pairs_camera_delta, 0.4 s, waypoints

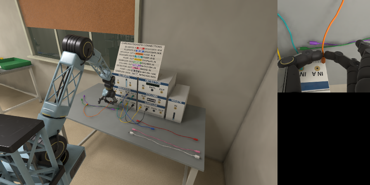R -280 101 1319, -12 76 63, -95 -28 16, 2, tips 0 -15 157, 30 94 176, 0 10 160, -30 94 176. Base. Camera 774, 4 -89 -45

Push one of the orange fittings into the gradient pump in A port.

position x=+25 y=+11 z=+51 rotation rx=+0.5 ry=+0.3 rz=+0.0 grip=-2 thumb thumb_x=+0 thumb_y=+16 thumb_z=-11 middle middle_x=+0 middle_y=-24 middle_z=-16 ring ring_x=+0 ring_y=+1 ring_z=+0 | base forward=+0 left=+0 turn_left=+0.0
